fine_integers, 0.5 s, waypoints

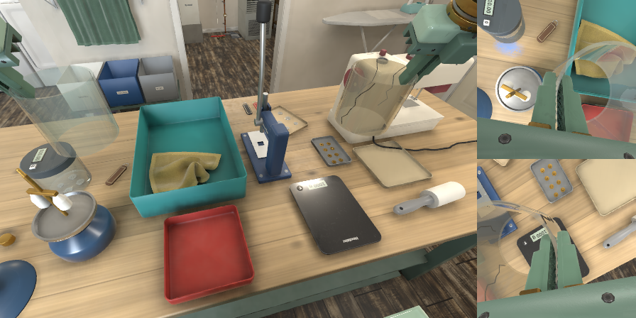R 431 -426 363, 37 -14 -92, -32 -95 1, 5. L 508 226 384, 46 -2 -89, -4 -100 0, 4. Base. Head -14 46. Camera 126 -19 553, 67 -17 -72, -25 -97 0
43131,-42622,36336,29600,-4896,6103,468,50820,22585,38360,30437,-601,7496,431,0,0,0,-2490,8003

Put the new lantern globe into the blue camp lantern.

43073,-42671,36408,29636,-4914,6136,0,50762,22527,38463,30407,-587,7504,6,-757,7321,405,-2486,8003
